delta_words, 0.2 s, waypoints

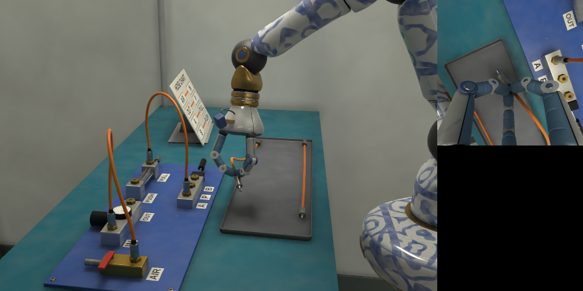R 38 416 970, -10 96 -26, -46 19 87, 3, tips 0 -9 131, 10 3 133, -8 1 134. Base. Camera 497, 0 34 94, 100 0 0

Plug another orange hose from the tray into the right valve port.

R left 9 up 6 away 11 tipaway 6 ccw 5 tipleft 5 close 3t500501500i491497495m510498494 B500500500
